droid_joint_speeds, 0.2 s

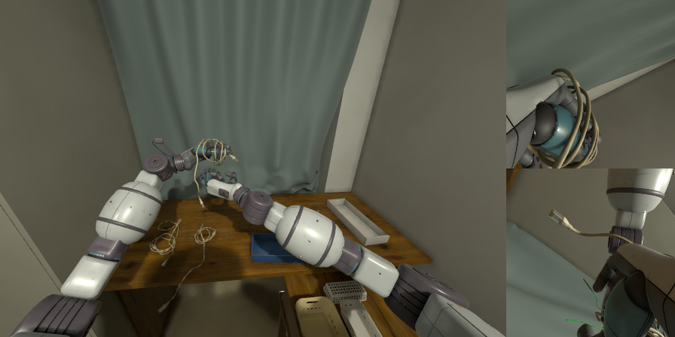R joints 74 26 -62 102 161 16 166, 822 143 480, 96 19 19, -22 97 12, 35, tips 23 20 140, 23 96 142, 9 54 93. L joints 65 28 -17 86 112 -56 42, 800 102 586, -28 -95 14, -96 28 -1, 0, tips 14 -50 154, 30 -59 154, 6 -64 155. Torso joints 519. Base. Head 0 23. Camera 179 0 769, 92 0 -39, 0 -100 0

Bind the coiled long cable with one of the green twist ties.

[0.04, -0.03, 0.00, -0.07, 0.02, -0.03, 0.00, 0.70, 0.000, 0.000, 0.000, 0.000, 0.000, 0.000, 0.000, 0.000, 0.000, 0.00, 0.00, 0.00, 0.01, 0.00, 0.00, 0.00, 1.00, 0.000, 0.000, 0.000, 0.000, 0.000, 0.000, 0.000, 0.000, 0.000, 0.000, 0.000, 0.000, 0.00, 0.00, 0.00]
